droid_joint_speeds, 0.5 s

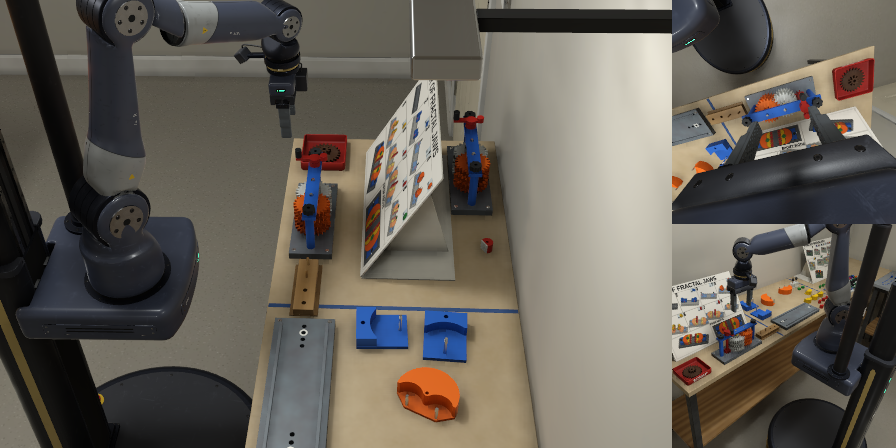R joints -43 19 89 -1 71 44, 358 275 1056, 2 0 -100, 2 100 0, 69. Torso joints 505. Base. Camera 527 -1120 2022, -4 75 -67, 100 4 -2

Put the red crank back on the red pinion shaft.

done
